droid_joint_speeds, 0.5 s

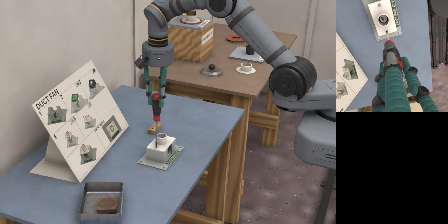R joints -31 40 43 75 -20 72 33, 636 4 1063, 1 -1 -100, -88 -47 0, 31. Torso joints 874. Base. Camera 2 1384 1792, 35 -82 -45, -91 -40 2

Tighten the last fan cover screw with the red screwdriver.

[0.23, -0.28, -0.06, 0.14, 0.02, -0.08, -2.09, 1.00, 0.001, 0.000, 0.000, 0.000]
